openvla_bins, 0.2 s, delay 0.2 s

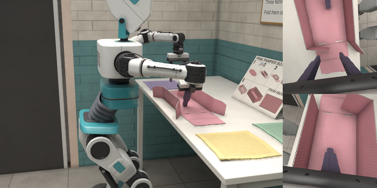R 249 58 1718, -11 76 64, 97 -5 22, 0. L 225 -91 1895, -1 96 27, -97 6 -22, 70. Base. Camera 536, 1 -96 -27

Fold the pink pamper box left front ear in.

128 128 128 128 128 128 0 106 129 118 128 128 128 129 128 128 128
